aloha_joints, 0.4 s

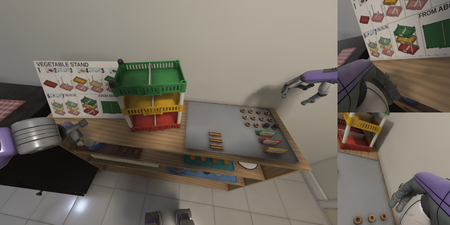R joints 79 88 -64 72 121 -73 -61, 402 -528 222, 0 1 -100, 75 66 0, 46, tips 15 16 124, 24 77 126, 6 77 125, -10 40 66. L joints 101 83 -117 136 31 -79 107, 350 345 97, 0 0 -100, -77 -64 0, 26, tips 15 -26 124, 23 -68 125, 6 -67 126, -10 -40 66. Torso joints 517. Base. Head -4 50. Camera 107 -6 528, 64 -5 -76, -7 -100 0
[1.765, 1.443, -2.034, 2.367, 0.544, -1.374, 1.862, 0.27, 0.015, -0.026, 0.124, 0.023, -0.068, 0.125, 0.006, -0.067, 0.126, -0.010, -0.040, 0.066, 1.382, 1.529, -1.114, 1.258, 2.106, -1.273, -1.067, 0.48, 0.015, 0.016, 0.124, 0.024, 0.077, 0.126, 0.006, 0.077, 0.125, -0.010, 0.040, 0.066, 0.517, 0.000, 0.000, 0.000, -0.072, 0.870]

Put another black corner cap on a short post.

[1.764, 1.441, -2.035, 2.365, 0.544, -1.373, 1.863, 0.27, 0.015, -0.026, 0.124, 0.023, -0.068, 0.125, 0.006, -0.067, 0.126, -0.009, -0.040, 0.066, 1.276, 1.459, -1.220, 1.105, 2.218, -1.155, -1.286, 0.48, 0.015, 0.016, 0.124, 0.024, 0.077, 0.126, 0.006, 0.077, 0.125, -0.010, 0.040, 0.065, 0.517, 0.000, 0.000, 0.000, -0.071, 0.870]
